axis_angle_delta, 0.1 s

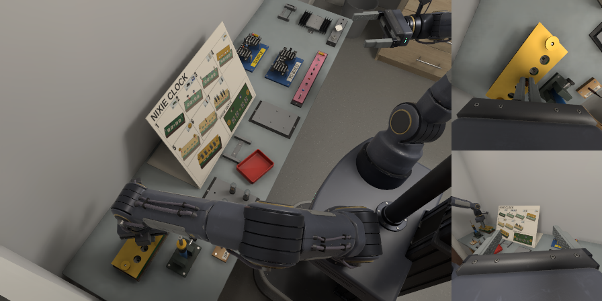R 326 -315 1110, 76 64 -7, 64 -76 -5, 110. L 467 471 865, -1 0 -100, -72 -69 1, 7. Camera 184 595 1759, 27 -44 -86, -80 -60 5

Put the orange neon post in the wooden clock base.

right rotation: 0.25 -0.42 -0.87 0.1
left position: 0.0 0.0 -0.2; gripper: 0.0
